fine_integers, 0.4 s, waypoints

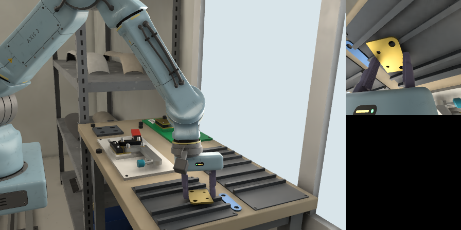R 470 -325 13, 0 -17 -99, -93 37 -6, 48. Base. Camera 160 -897 352, 41 88 -24, 91 -42 3
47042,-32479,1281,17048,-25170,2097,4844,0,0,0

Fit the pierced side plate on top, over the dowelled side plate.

46933,-32005,3081,16061,-25859,2002,3850,2,20,-1
